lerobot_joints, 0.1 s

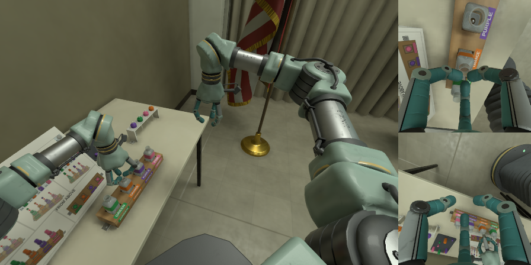R joints 100 52 -90 87 -126 121 52, 532 -354 283, 0 0 -100, -54 84 0, 35, tips 0 -26 146, 22 13 146, -22 13 146. L joints 77 5 -81 63 -141 111 -77, 580 -4 122, 0 0 -100, -15 -99 0, 10, tips 0 13 130, 12 -5 131, -12 -6 131. Torso joints 376. Base. Camera 100 -47 661, 66 -40 -64, -52 -86 0
{"right_j1.pos": 99.7, "right_j2.pos": 52.0, "right_j3.pos": -90.1, "right_j4.pos": 87.2, "right_j5.pos": -126.2, "right_j6.pos": 120.9, "right_j7.pos": 51.5, "right_grip.pos": 25, "right_thumb_x.pos": 0.0, "right_thumb_y.pos": -26.2, "right_thumb_z.pos": 146.1, "right_index_x.pos": 22.3, "right_index_y.pos": 12.9, "right_index_z.pos": 146.3, "right_middle_x.pos": -21.9, "right_middle_y.pos": 12.6, "right_middle_z.pos": 146.0, "left_j1.pos": 77.2, "left_j2.pos": 4.5, "left_j3.pos": -81.1, "left_j4.pos": 62.8, "left_j5.pos": -141.0, "left_j6.pos": 110.6, "left_j7.pos": -77.0, "left_grip.pos": 7, "left_thumb_x.pos": 0.0, "left_thumb_y.pos": 13.3, "left_thumb_z.pos": 130.3, "left_index_x.pos": 11.7, "left_index_y.pos": -5.4, "left_index_z.pos": 130.6, "left_middle_x.pos": -11.8, "left_middle_y.pos": -5.8, "left_middle_z.pos": 130.6, "t1.pos": 376.4, "forward.pos": 0.0, "left.pos": 0.0, "turn_left.pos": 0.0}

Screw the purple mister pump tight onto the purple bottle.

{"right_j1.pos": 99.8, "right_j2.pos": 52.0, "right_j3.pos": -90.1, "right_j4.pos": 87.3, "right_j5.pos": -126.2, "right_j6.pos": 121.0, "right_j7.pos": 51.6, "right_grip.pos": 25, "right_thumb_x.pos": 0.0, "right_thumb_y.pos": -26.2, "right_thumb_z.pos": 146.1, "right_index_x.pos": 23.0, "right_index_y.pos": 13.3, "right_index_z.pos": 146.3, "right_middle_x.pos": -22.6, "right_middle_y.pos": 13.0, "right_middle_z.pos": 146.0, "left_j1.pos": 79.0, "left_j2.pos": 12.5, "left_j3.pos": -81.2, "left_j4.pos": 76.2, "left_j5.pos": -140.1, "left_j6.pos": 114.3, "left_j7.pos": -74.1, "left_grip.pos": 11, "left_thumb_x.pos": 0.0, "left_thumb_y.pos": 15.3, "left_thumb_z.pos": 132.3, "left_index_x.pos": 13.7, "left_index_y.pos": -7.4, "left_index_z.pos": 132.6, "left_middle_x.pos": -13.8, "left_middle_y.pos": -7.7, "left_middle_z.pos": 132.6, "t1.pos": 376.5, "forward.pos": 0.0, "left.pos": 0.0, "turn_left.pos": 0.0}
